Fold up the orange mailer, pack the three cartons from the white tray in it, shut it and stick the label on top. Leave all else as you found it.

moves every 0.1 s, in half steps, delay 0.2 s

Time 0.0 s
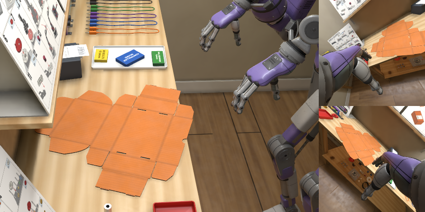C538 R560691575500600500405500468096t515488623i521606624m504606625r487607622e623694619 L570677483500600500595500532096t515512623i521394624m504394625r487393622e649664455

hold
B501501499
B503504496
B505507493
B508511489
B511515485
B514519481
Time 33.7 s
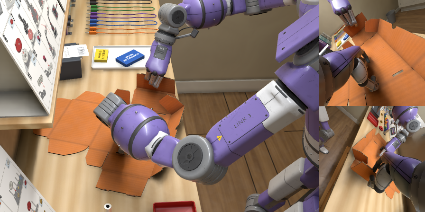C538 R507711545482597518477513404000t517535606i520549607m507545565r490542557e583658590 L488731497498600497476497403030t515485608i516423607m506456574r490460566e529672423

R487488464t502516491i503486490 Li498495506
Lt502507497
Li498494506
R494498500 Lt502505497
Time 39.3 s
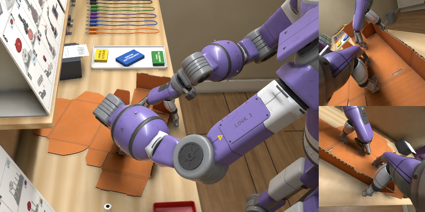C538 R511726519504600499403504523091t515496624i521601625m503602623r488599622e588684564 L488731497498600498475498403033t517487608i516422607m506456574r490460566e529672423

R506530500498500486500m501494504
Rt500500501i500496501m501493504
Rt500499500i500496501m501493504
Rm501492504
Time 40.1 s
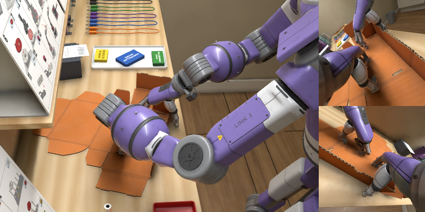C538 R510726519502600500403502524089t515495624i521597626m504601624r488599622e588684564 L488731497498600498476497403033t516487608i516422607m506456574r490460566e529672423

Rm501491504 L505466496502484499500t499492498i501503499
Ri500501500 L505446493501476502500i501505497
Ri500502500 L509444486503470503500t499495499i500500498
L514458477504464502500t500496500i500504500
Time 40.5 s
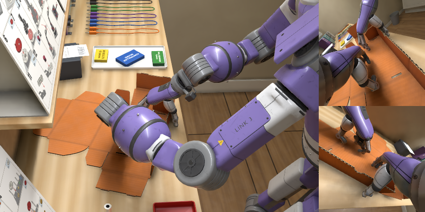C538 R510726519502600500403502524088t515495624i521596626m504599625r488599622e588684564 L489726496500600500483500401027t517483607i516426609m506456574r490460566e530673420

L519464473506464500500
Rm502493503 L523470469506464500500t500497500
L525474465506464500500t500498500
Ri500500499 L525478465506464500500t500499499i501504498m500500499
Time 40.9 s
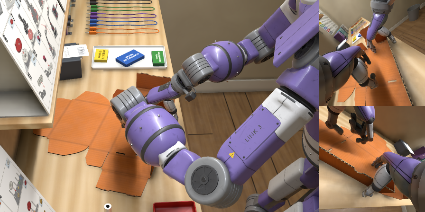C538 R510726519502600500403502524089t515495624i521598626m504599625r488599622e588684564 L492716491497600503509503400021t517478606i517429608m506456574r490460566e535673408

Rt501500501 L525480462503464500500t501493498i502509496m500500497r500500497
L525482462503464500500t500499500i500501500m500501500r501500500
Ri500501500 L527486461504464502500t500501501i499496502m500500501r500500501
Rt501502500 L527498461506466500500i499494502
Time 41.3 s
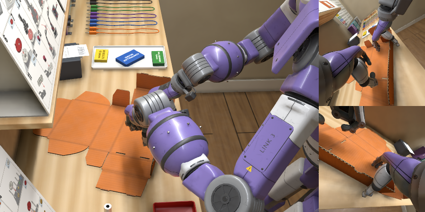C538 R510726519502600500403502524089t515494625i521598625m504599625r488599622e588684564 L498710483495600505535507406013t517474605i518436605m506456572r490460564e544673396

Rt500501500i500497500m501496501r500498500 L527512461506464500500
Rt500505501i500494501m500497501r500494500 L522524465504464502500
Ri500494501m500498501 L519536467504464502500
Rt500505501m500497501 L513554478504474502500e554516495
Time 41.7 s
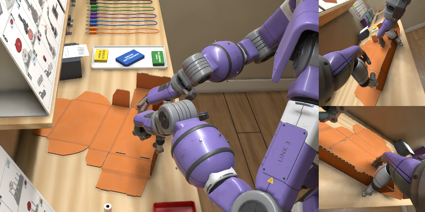C538 R510726519503600500403503524088t515495625i521596625m504599624r488598622e588684564 L504710475492599508558511419018t517476606i517430608m506456574r490460566e555673388

Rt500504501i500495501m500496502r500497500 L505578490e536516505
Rt500502500m501496501 L483568502499508498500t500498500i500502500e497506508
Rt500500499i500496501 L457534508499524498500t501494498i501506498m500500498r500500498e449486505
Rt500499500 L445506519500534500500t501495500i501505500m500500501r500500499
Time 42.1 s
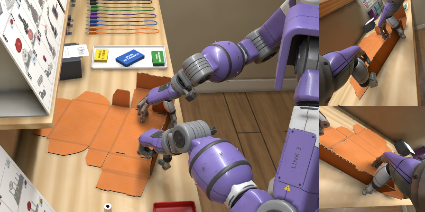C538 R510726519503600500403503524084t515499626i520597625m503600624r488592622e588684564 L506722471490599509569513429018t517476606i517430608m506456573r490460566e567676386

Rt500498500 L449498533500536500500t500498499i500502499m500500501
Ri501496500 L462496551500538500500t500494498i500505498m500500498r500500498
Rt500499499 L477498565502538499500t501488495i502510495r500500497
Rt500502500i501495501 L498500568502538499500t501488495m500500497
